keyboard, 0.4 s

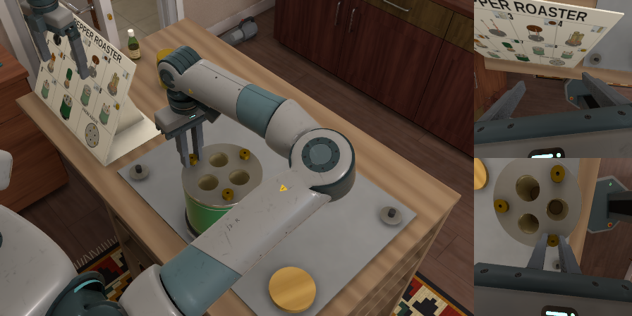R -112 827 733, 0 100 0, -79 0 -61, 24. L -452 759 998, 0 100 0, 84 0 -54, 128. Base. Camera 1056, -1 75 66, 100 1 0

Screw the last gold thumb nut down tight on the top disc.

R> f9 e4 x12
